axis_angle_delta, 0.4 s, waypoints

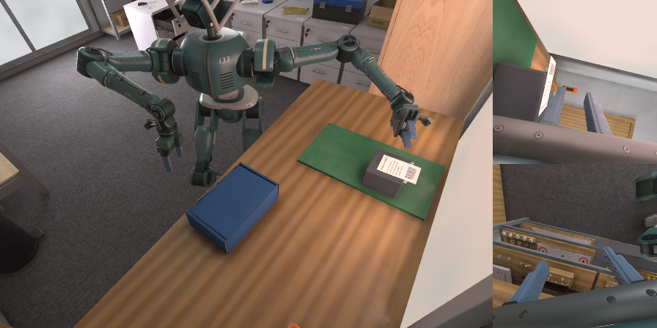R 452 -88 857, 18 -1 -98, -98 6 -18, 85. L 390 705 961, 100 -9 0, 0 0 100, 30. Base. Camera 1100 314 1587, -66 -14 -74, -14 99 -6

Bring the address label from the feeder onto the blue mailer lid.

right position: 0.0 0.0 0.0
left position: 1.1 3.5 -5.1; rotation: 0.25 -0.81 0.53 0.8
base: 0.0 0.0 0.0
